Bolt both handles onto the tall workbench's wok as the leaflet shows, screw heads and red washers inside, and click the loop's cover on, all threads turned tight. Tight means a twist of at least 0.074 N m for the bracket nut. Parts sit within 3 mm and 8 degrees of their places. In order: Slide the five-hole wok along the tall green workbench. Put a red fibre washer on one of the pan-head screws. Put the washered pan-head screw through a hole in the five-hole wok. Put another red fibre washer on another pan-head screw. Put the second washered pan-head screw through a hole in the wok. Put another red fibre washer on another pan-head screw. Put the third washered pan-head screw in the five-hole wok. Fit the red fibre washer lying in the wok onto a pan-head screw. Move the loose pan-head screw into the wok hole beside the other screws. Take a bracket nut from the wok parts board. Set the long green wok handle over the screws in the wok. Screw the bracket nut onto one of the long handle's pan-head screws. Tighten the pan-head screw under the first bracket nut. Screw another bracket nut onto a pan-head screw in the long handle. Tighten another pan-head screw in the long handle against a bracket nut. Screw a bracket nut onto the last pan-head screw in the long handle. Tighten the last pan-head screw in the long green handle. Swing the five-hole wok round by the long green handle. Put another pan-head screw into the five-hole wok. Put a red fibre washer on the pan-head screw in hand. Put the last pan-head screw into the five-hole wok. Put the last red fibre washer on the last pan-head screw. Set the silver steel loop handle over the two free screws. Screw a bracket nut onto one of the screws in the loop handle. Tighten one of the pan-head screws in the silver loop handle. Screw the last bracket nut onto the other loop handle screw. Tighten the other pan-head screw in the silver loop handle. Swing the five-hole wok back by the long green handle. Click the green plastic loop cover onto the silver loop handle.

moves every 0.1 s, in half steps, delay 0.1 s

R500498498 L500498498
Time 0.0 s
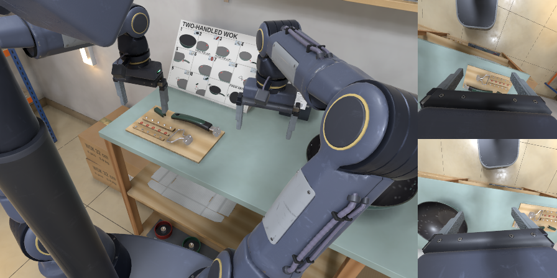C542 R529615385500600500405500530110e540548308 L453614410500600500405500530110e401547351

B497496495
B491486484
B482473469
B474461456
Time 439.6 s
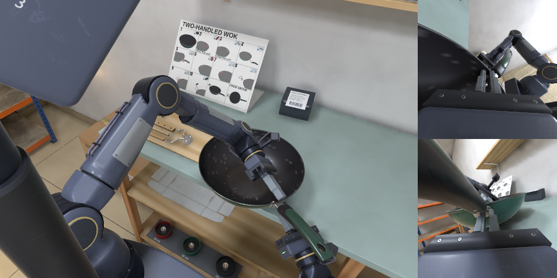C542 R545666369465472590591515540007e591642255 L547663371547526416449430450008e464597397

R493494505492492524500
R493494505492492524500
R493494505495494515500
L498506490502502498500
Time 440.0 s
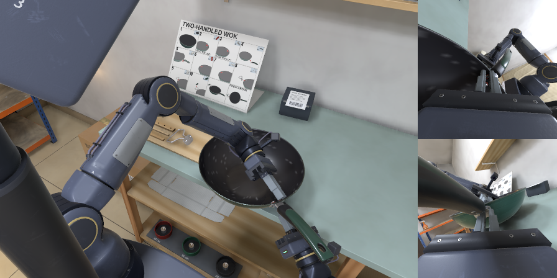C542 R545666369465472589585529543007e592640256 L547663371547526415448430450008e464597397

R495494507503502491500 L498504490506506489500
R495494507507506482500 L498504488510510478500
R495494507508510478500 L498504488513512471500
R495494507508510478500 L498504488513512471500
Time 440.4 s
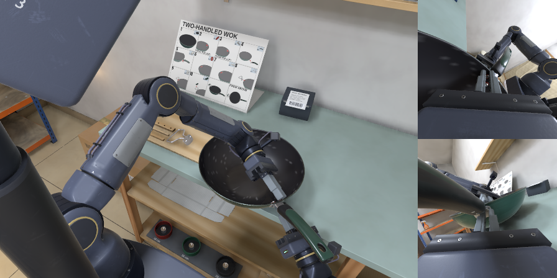C542 R545666369465472589587526542007e592640256 L547663370546525415442436450008e464598397

R495494507505506485500 L498504490509508480500
hold
R493494507497496507500
R493494505493492518500
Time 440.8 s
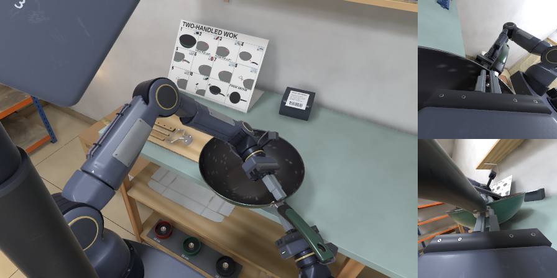C542 R545666369466472590591515539007e591642255 L546663370545524414431448450008e463599398

R493494505492492524500
R493494505492492522500
R493494505495494515500
hold
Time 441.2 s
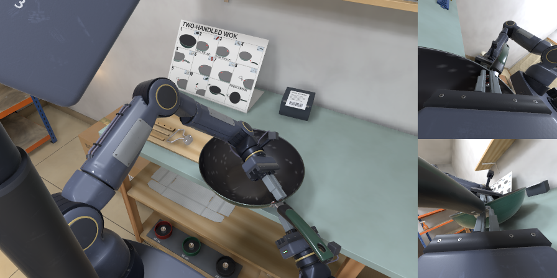C542 R545666369465472589585529543007e592640257 L546663370545524414431448450008e463599398

R495494507
hold
R495494507500500498500 L500506490502502498500
R495494507504504491500e497514496 L498504490506506487500
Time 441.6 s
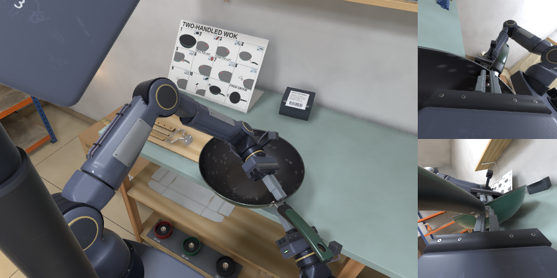C542 R545666369464472589584532544007e592639257 L546663370545524414431448450008e463599398

R495494507507508482500 L498504488510510476500
R495494507508508478500 L498504488513512471500
R495494507508508476500 L498504488511512472500
R495494507505506485500 L498504490509508480500
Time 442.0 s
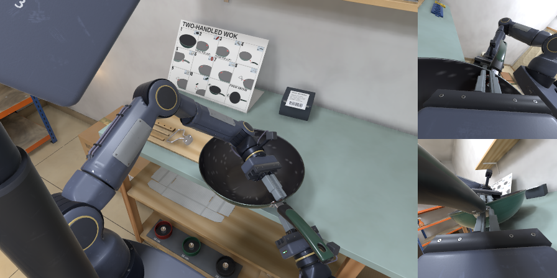C542 R545666369465472590589520541007e591641255 L546663370543523413421463451008e463601399

hold
R493494505497498509500
R493494505495494517500
R493494505492490522500
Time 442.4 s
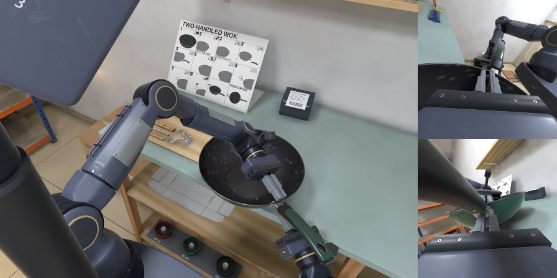C542 R545667369466472590590519540007e591642255 L546663370542523412418469452008e463602399

R493494505492490522500
R493494505495494515500
L500506490500502498500
R495494507503504493500 L498506490504506489500
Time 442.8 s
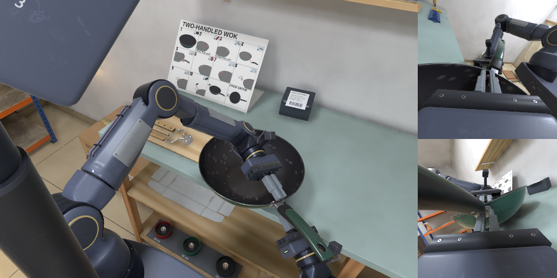C542 R545666369464472589584532544007e592640257 L546663370542523412417470452008e463602399

R495494507507508482500 L498504490510510478500
R495494507508508476500 L498504488513512471500
R495494507508508476500 L498506488513512469500
R495494507505506485500 L498506490509508480500
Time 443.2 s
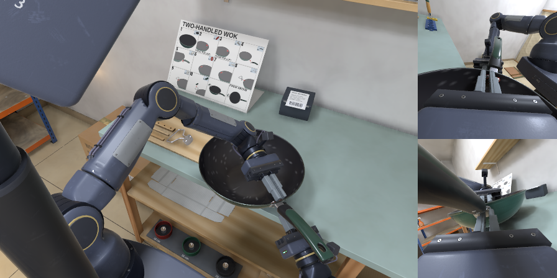C542 R545667369465473590589520541007e592641255 L546663370540522411411485456008e463603400

R495494507503502495500
R493494505497496509500
R493494505493494518500
R493494505492492522500
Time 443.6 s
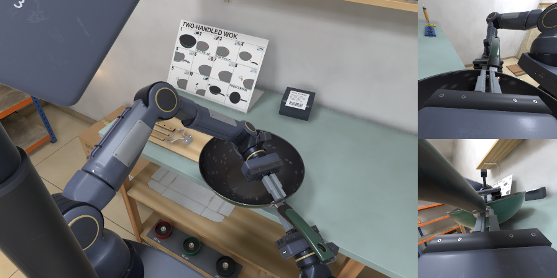C542 R545667369465472590589519541007e591641255 L546663370539522411409492458008e463604400

R493494505492492522500
R493494505495494515500
R493494505499498506500 L500506490502500498500
R495494507503502493500 L498506490506504487500
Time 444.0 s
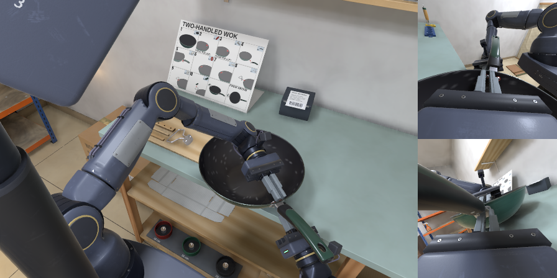C542 R545667369464472589584532543007e592639257 L546663370539522411409492458008e463604400

R495494507507506482500 L498506490510510478500
R495494507508508476500 L498506490513514471500
R495494507508510476500 L498506490513512471500
R495494507505506485500 L498506490509508480500
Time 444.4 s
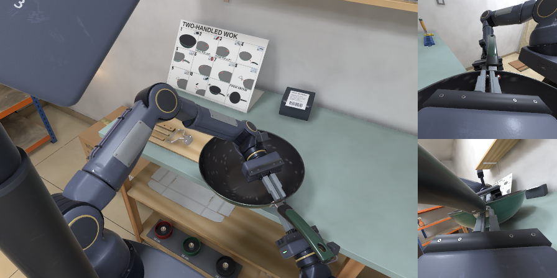C542 R545667369465473590589520541007e592641256 L545663370537522410407509464008e463605400

hold
R493494505497496509500
R493494505493494518500
R493494505492492522500
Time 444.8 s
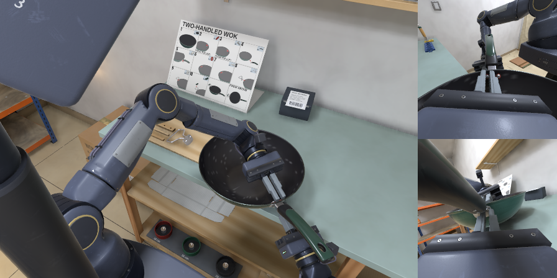C542 R545667369465473590589519541007e591641255 L545663370536522409407515467008e463606401

R493494505492492524500
R493494505495494517500
hold
hold
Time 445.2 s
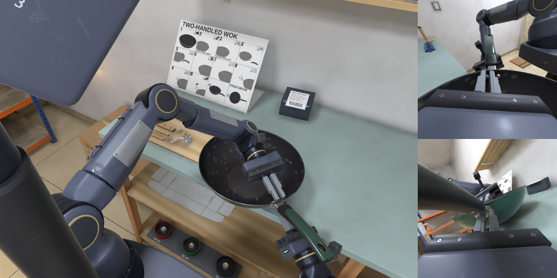C542 R545667369465472589584532543007e592640257 L545663370536522409407515467008e463606401

R496496503 L500504490500500500510
R496496499 L501504492497498505506
R498496498 L500502498486486533500
L499500504475474563500
L499500508466466583500
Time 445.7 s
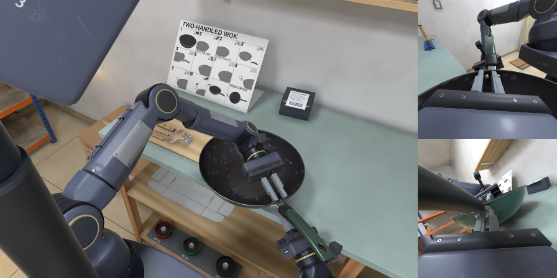C542 R545667369465472589584532543007e592639257 L545663370537521410407507463018e463605400

R496498499 L503500506465466586500
L500500502463466588500
L500502502465466586500
L500502502465466586500
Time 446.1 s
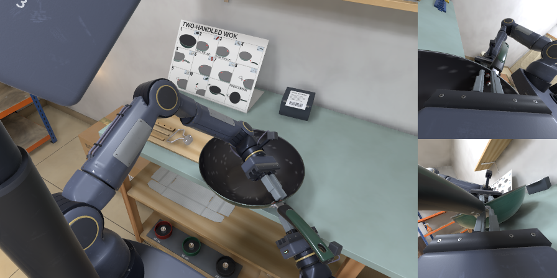C542 R545667369465472589584532543007e592639257 L546663371545524414432446450014e463599398

L500504502467466585496
L498504500467466585500
L496502503468468581500
L498502502477478553500
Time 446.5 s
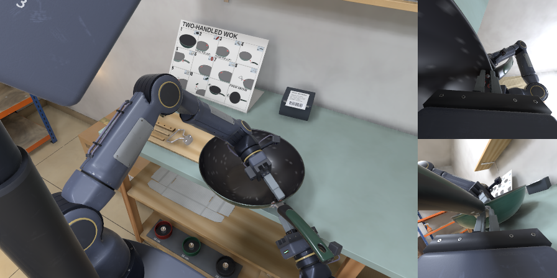C542 R545667369465472589584532543007e592639257 L547664371548531418490409459010e466593393

L498500500
hold
L498498498502500500500
L498498498
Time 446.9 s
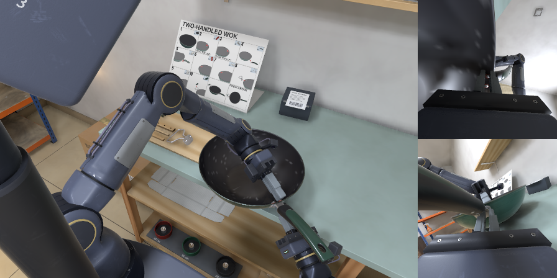C542 R545667369465472589584532543007e592639257 L547664372549534420515406469010e467591392

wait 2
L498498498
L499498496
R497496505 L501500492
R495494507 L500500488
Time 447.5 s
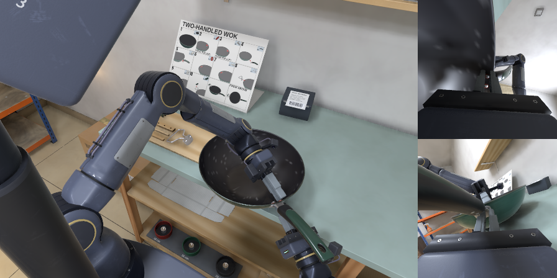C542 R545667369465472589584532543007e592639257 L547664371549535420515406468010e467590391

R493494507 L498502490
R493494507 L500502490498500500490
hold
hold
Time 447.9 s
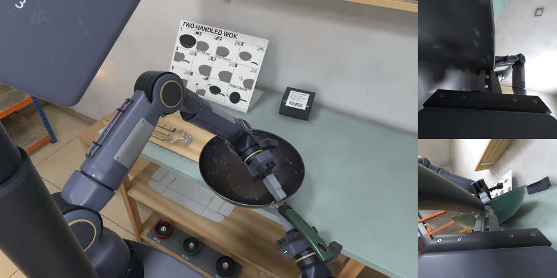C542 R545667369465472589584532543007e592639257 L547664371549535420515406468010e467590391

hold
hold
hold
hold
hold
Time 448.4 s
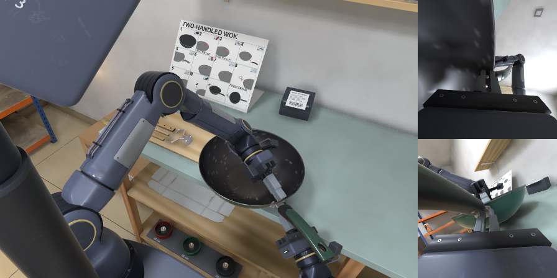C542 R545667369465472589584532543007e592639257 L547664371549535420516406469008e467590391

R493494507504502489500 L500502490506506487500
R495494507507506481500 L500502490510510476500
R495494507508508476500 L500502488513512469500
R495494507508508478500 L500502488513512471500
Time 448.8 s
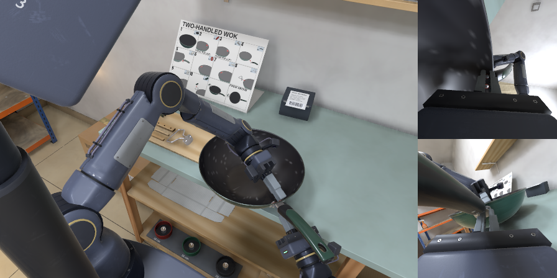C542 R545667369465472589588524542007e592640256 L547664371549533419504407464008e467591392

R493494507505506485500 L500502490509508480500
hold
R493494507497498507500
R491494508493492518500 L500504490
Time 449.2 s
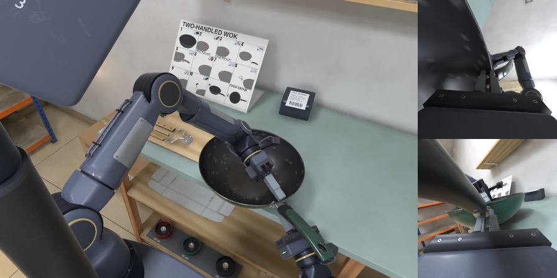C542 R545667369466473590591515539007e591641255 L547664371549532419492409460008e466592393

R491494506492490524500
R491494506492492524500
R493494507495494515500
R493494507 L500504490502502498500
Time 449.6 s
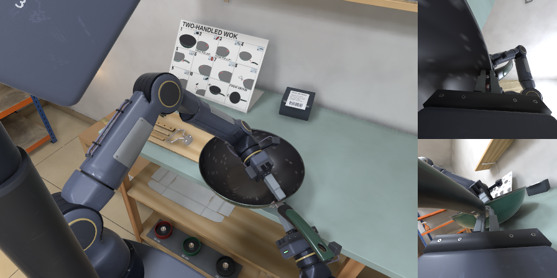C542 R545667369465472589585531543007e592640257 L547664371549532419492409460008e466592393

R493494507503502491500 L500502490504506489500
R495494507507508482500e496516491 L500502488510510478500
R495494507508510478500 L500502488513512469500
R495494507508508478500 L500502488511512470500
